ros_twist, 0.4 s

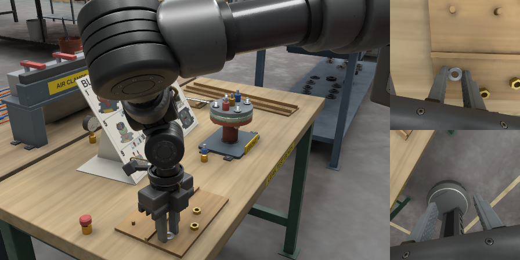R 426 -329 318, 0 0 -100, -27 -96 0, 57. L 327 494 20, 0 0 -100, 23 -97 0, 23. Base. Camera -201 807 541, 73 -53 -42, -59 -81 0

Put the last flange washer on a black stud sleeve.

right_twist: {linear: {x: 0.000, y: 0.000, z: 0.000}, angular: {x: 0.00, y: 0.00, z: 0.00}}
right_gripper: {position: 0.057}
left_twist: {linear: {x: 0.068, y: -0.089, z: 0.105}, angular: {x: 0.00, y: 0.00, z: 0.00}}
left_gripper: {position: 0.018}
cmd_vel: {linear: {x: 0.000, y: 0.000}, angular: {z: 0.000}}
